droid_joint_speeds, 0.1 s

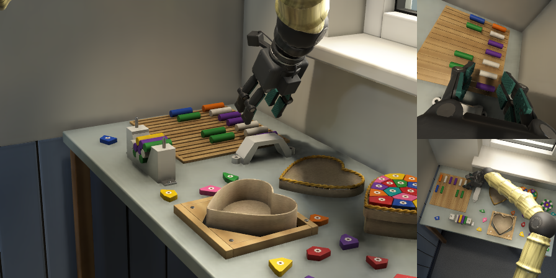R joints 111 31 39 77 -24 -34 115, 948 -173 878, 25 51 -82, 92 -38 5, 58. Torso joints 615. Camera -123 -899 1295, 73 58 -35, 63 -78 1

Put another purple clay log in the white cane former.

[-0.10, -0.02, 0.03, -0.09, 0.01, 0.00, -0.05, 0.48, 0.005]
